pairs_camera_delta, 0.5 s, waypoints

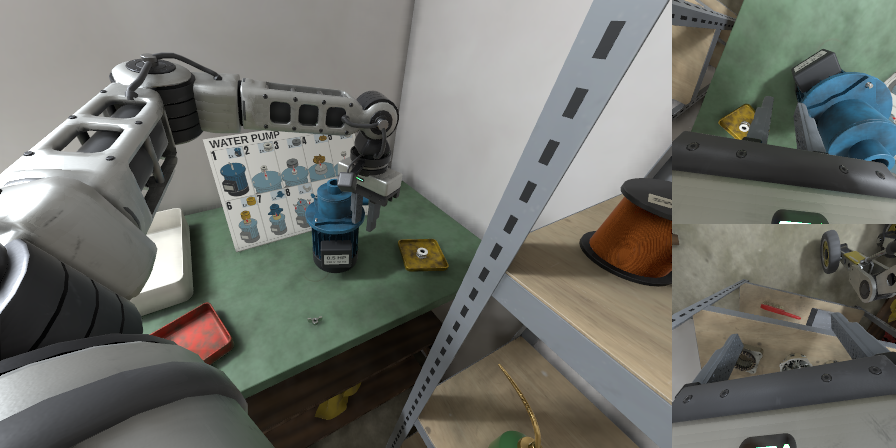R 338 616 -10, 0 78 63, -78 -40 49, 110. L 57 -7 545, -1 77 63, -73 -44 52, 27. Base. Head 39 39. Camera 519, 0 -78 -63

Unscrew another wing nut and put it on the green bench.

R: position x=+0 y=+0 z=+0 | L: position x=+7 y=-23 z=+31 rotation rx=+4.3 ry=-2.6 rz=+3.0 | base forward=+0 left=+0 turn_left=+0.0
